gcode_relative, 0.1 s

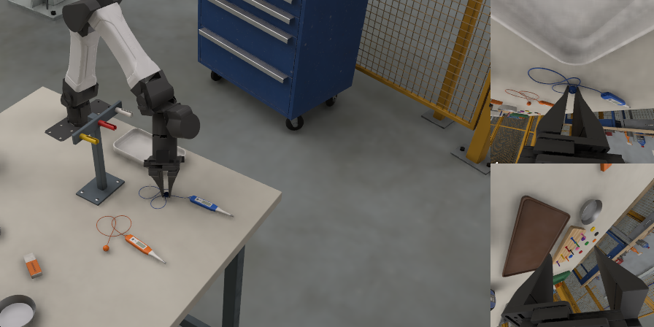R 306 -298 126, 66 0 -75, 53 72 46, 75. L 444 213 14, 33 -43 -84, 81 58 2, 13. Camera 1182 -608 1062, -41 64 -65, 82 57 5

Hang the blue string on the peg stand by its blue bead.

T2 G91 G1 X0.6 Y3.8 Z2.6 A0.0 B0.1 C0.4 S11.4
